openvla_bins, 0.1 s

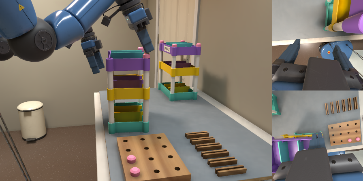R 40 -138 739, 41 84 35, 19 29 -94, 2. L -163 -97 996, 30 92 26, -6 29 -95, 94. Base. Camera 394, 0 -96 -29

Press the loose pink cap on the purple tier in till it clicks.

128 129 128 128 128 128 17 128 128 128 128 128 128 255 128 128 128
